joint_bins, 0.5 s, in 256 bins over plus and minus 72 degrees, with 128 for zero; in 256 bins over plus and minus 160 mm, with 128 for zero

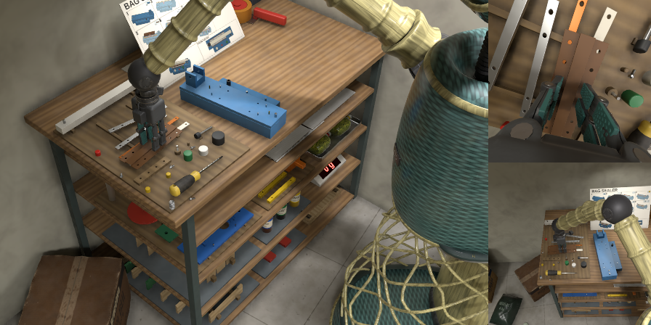R joints 129 8 9 87 -17 -43 -42, 843 -227 40, 0 0 -100, -80 59 0, 35. Torso joints 578. Base. Camera 601 1130 1276, -1 -71 -70, -100 1 0

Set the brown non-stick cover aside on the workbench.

128 128 128 128 128 128 128 38 128 128 128 128
